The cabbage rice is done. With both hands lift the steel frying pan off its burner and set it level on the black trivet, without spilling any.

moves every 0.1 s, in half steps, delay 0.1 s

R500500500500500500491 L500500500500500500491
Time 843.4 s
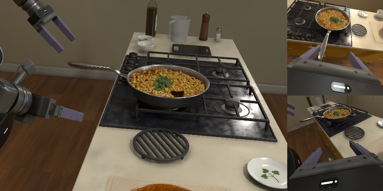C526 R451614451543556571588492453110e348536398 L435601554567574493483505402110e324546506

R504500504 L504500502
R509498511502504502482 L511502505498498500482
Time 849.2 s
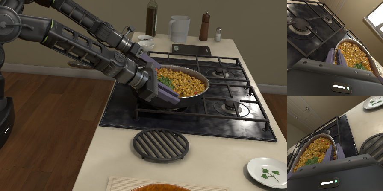C526 R535632517581553524503538407010e408561471 L522632592584553505529463412008e389557586

hold
hold
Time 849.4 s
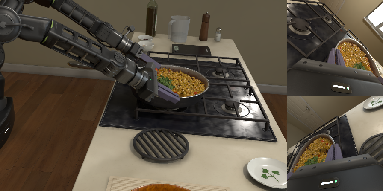C526 R535632517581553525504537407004e408561471 L522632592585553505528463412006e389557586

hold
R495498508 L499498488
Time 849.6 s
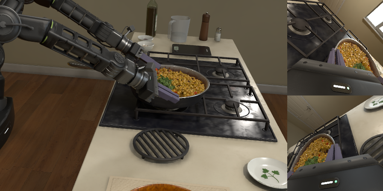C526 R535632517581553526505537407004e408561470 L522632592585553504528463412006e389558586

R494498515 L500496480
R494492517 L500492478
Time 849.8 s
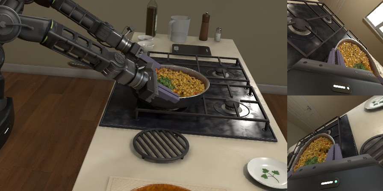C526 R535632517581553526505537407004e408561470 L522632592585553505528463412006e389558586

R494486517 L500486478
R494472517 L500472478
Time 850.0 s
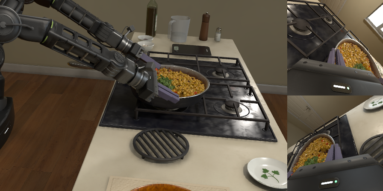C526 R535632517581553525504536407004e408561471 L522632592584554507530464412006e389557586

R492456517 L500458478
R490444515 L501444476
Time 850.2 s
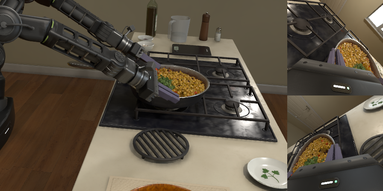C526 R535632518581554524504536407004e408561470 L522632592584554506531463412006e389555584

R490444515 L501444474
R492456515 L503454476
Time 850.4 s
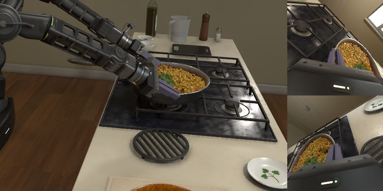C526 R535628518581554524504536407004e408559467 L522628592584555506531463412006e389551580

R494466515 L505466476
L502474478
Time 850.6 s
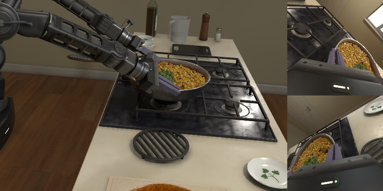C526 R535625517581554524504536407004e409557465 L522625592584554507531463412006e390548576

hold
hold
